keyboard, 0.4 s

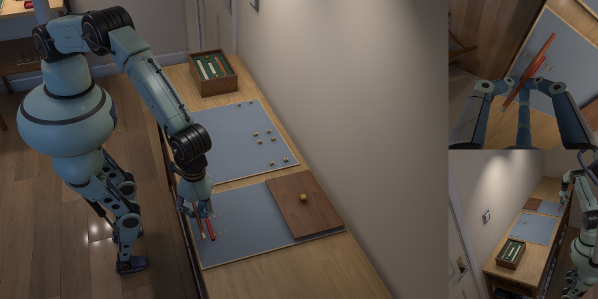R -98 863 695, 0 100 0, 96 0 28, 7, tips 0 -15 146, 7 7 144, -7 7 144. Base. Camera 952, -2 67 74, 100 3 0

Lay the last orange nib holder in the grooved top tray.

> a1 r26 w52 x7
